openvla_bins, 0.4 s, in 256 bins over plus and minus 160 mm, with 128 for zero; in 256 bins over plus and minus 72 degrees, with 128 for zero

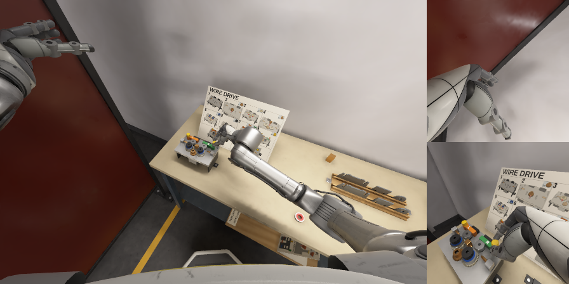R 9 -3 807, -58 48 66, 9 -77 63, 5, tips 16 33 134, 18 62 135, 7 48 68, -11 46 60. L -315 -228 366, 51 -61 61, 85 45 -27, 104, tips 9 10 133, 25 -112 135, 6 -113 135, -11 -113 131. Base. Camera 781, 0 -62 -78

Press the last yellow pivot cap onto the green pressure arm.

124 132 138 128 122 121 0 128 128 128 128 128 128 128 128 128 128 128 128 128 128 128 128 128 128 255 128 128 128 128 128 128 128 128 128 128 128 128 128 128 128
